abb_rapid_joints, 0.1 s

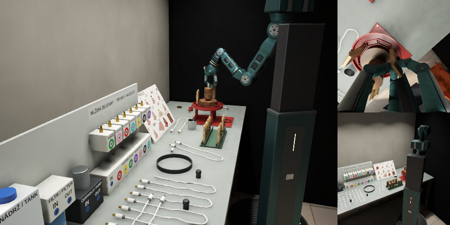R joints -32 23 108 20 -101 148, 434 253 236, 3 -9 -100, -30 -95 8, 6, tips 0 -6 150, 17 10 152, -7 4 147. Torso joints 841. Base. Camera -1422 967 637, 94 -20 -29, -21 -98 -1
MoveAbsJ [-32.4,23.3,108.0,20.2,-100.6,148.2], vmax, fine, tool0;
g_MoveTo 5.9;
Set_thumb [0.0,-6.5,149.8];
Set_index [16.6,9.6,152.2];
Set_middle [-7.1,4.1,147.2];
Set_torso [840.6];
Set_base [0.0,0.0,0.0];

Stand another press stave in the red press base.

MoveAbsJ [-32.6,23.2,107.6,19.9,-100.4,148.1], vmax, fine, tool0;
g_MoveTo 0.0;
Set_thumb [0.0,8.5,140.2];
Set_index [-10.5,-5.5,135.0];
Set_middle [6.8,-3.8,137.3];
